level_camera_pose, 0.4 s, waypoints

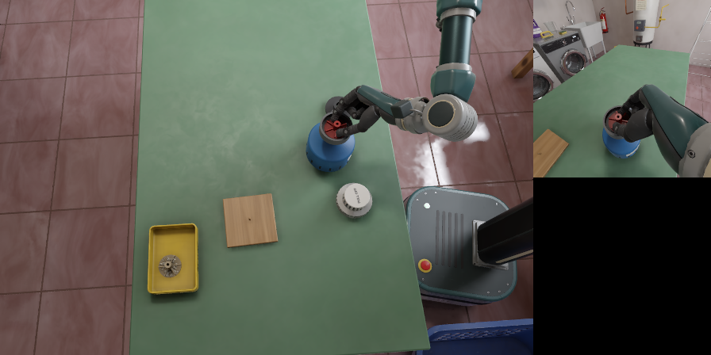R 147 779 409, -62 76 -18, -28 0 96, 9, tips 16 30 124, 15 62 125, 7 45 63, -10 43 56, -22 42 51. Base. Camera 915, 0 94 35, 100 0 0
R537695352438576482472500596009t500500500i500500500m500500500r500500500l500500500 B500500500

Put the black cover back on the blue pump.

R537694352438576482472500596012t500498500i499504500m500499509r500497507l501498507
